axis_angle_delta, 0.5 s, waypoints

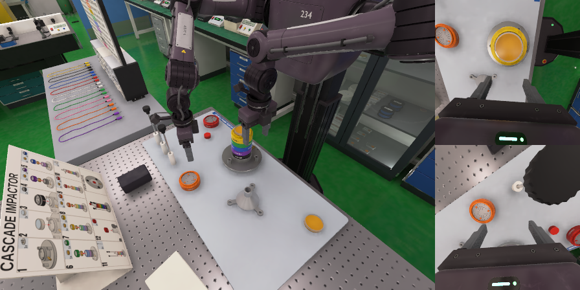R 541 -62 114, 0 0 -100, -43 -90 0, 92. L 365 95 182, 0 -1 -100, -100 5 0, 69. Base. Camera 728 465 652, -36 -62 -70, -82 56 -7

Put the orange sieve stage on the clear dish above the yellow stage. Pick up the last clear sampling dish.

right position: 5.1 6.2 -3.9; rotation: -0.07 -1.00 -0.04 0.1
left position: -0.1 11.4 -5.0; rotation: 0.95 -0.26 -0.15 0.2
base: 0.0 0.0 0.0
